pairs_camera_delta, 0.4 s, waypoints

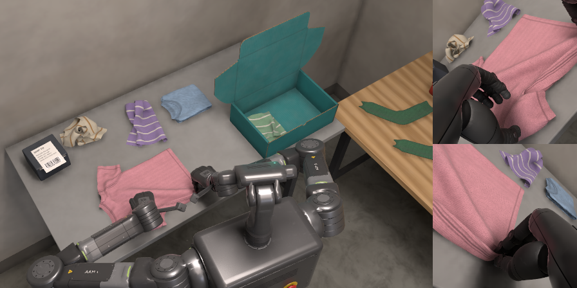R -60 159 1799, -8 54 84, -57 -72 41, 0, tips 15 39 125, 22 49 125, 4 48 126, -12 47 121, -28 49 109. L -216 226 1673, -5 56 83, 26 80 -53, 41, tips 15 -19 124, 21 -75 125, 4 -76 126, -13 -76 122, -27 -78 110. Base. Camera 1560, 3 -60 -80

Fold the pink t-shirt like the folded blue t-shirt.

R: position x=+0 y=+0 z=+0 rotation rx=+0.1 ry=-0.4 rz=-0.6 grip=+1 thumb thumb_x=+7 thumb_y=+45 thumb_z=-28 index index_x=-4 index_y=-27 index_z=-14 middle middle_x=+1 middle_y=-14 middle_z=-9 ring ring_x=+0 ring_y=+1 ring_z=+1 | L: position x=+23 y=+20 z=+23 rotation rx=+0.5 ry=-2.9 rz=-3.9 grip=+1 thumb thumb_x=+0 thumb_y=+0 thumb_z=+0 index index_x=+0 index_y=+0 index_z=+0 middle middle_x=+0 middle_y=+0 middle_z=+0 ring ring_x=+0 ring_y=+0 ring_z=+0 little little_x=+0 little_y=+0 little_z=+0 | base forward=+0 left=+0 turn_left=+0.0
